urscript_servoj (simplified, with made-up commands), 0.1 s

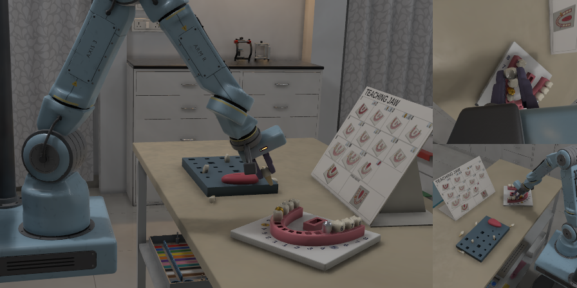R joints 23 19 1 127 -109 -30 25, 505 -102 119, 48 23 -85, 88 -16 45, 19. Torso joints 522. Base. Camera 41 -1372 494, 26 94 -23, 96 -26 3
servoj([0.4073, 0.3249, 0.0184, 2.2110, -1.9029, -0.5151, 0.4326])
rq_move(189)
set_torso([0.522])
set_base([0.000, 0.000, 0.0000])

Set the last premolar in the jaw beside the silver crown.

servoj([0.4680, 0.3538, 0.0185, 2.1704, -1.8715, -0.5009, 0.6267])
rq_move(208)
set_base([0.000, 0.000, 0.0001])
